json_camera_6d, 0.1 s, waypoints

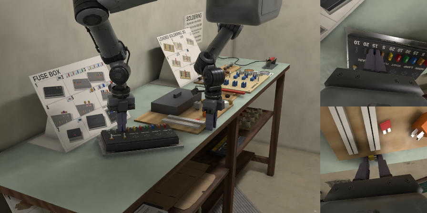R 210 80 1726, -2 95 33, 48 -28 83, 27. L -144 76 1569, 0 94 33, 96 -9 27, 5. Base. Camera 649, 1 -95 -33
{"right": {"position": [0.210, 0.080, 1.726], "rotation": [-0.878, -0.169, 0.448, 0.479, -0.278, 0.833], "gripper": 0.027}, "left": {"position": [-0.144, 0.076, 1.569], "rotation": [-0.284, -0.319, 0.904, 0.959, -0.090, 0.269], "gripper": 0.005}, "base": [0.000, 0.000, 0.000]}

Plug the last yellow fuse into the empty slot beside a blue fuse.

{"right": {"position": [0.210, 0.080, 1.726], "rotation": [-0.884, -0.165, 0.438, 0.468, -0.281, 0.838], "gripper": 0.027}, "left": {"position": [-0.144, 0.076, 1.570], "rotation": [-0.276, -0.314, 0.909, 0.961, -0.086, 0.262], "gripper": 0.000}, "base": [0.000, 0.000, 0.000]}
